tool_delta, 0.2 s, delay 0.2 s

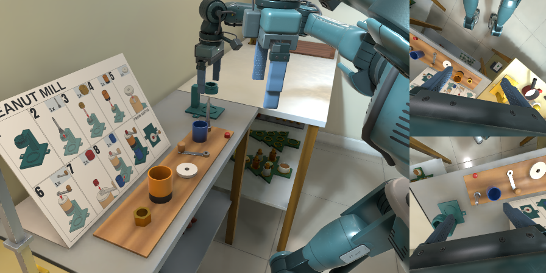R 30 344 892, 1 100 0, -38 0 -92, 110. L 107 182 472, 0 100 0, 0 0 -100, 110. Base. Camera 523, 3 52 86, 100 -5 0

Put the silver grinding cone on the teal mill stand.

R501500509500500500460 B500500500
